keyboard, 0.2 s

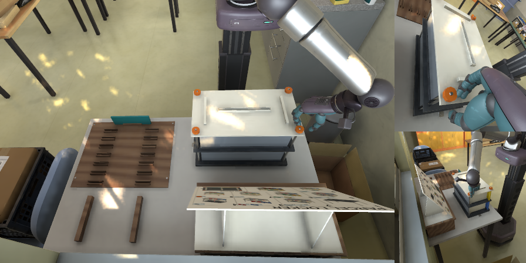R 334 662 476, 1 100 1, -81 0 58, 27, tips 16 23 124, 20 63 123, 7 68 125, -10 41 62, -21 39 56. Base. Camera 917, -5 82 57, 100 6 0

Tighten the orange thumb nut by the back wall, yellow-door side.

> a3 f1 s2 z19 index 3 8 -2 ring 0 0 1 little 0 0 2 B 0 -1 -0.4
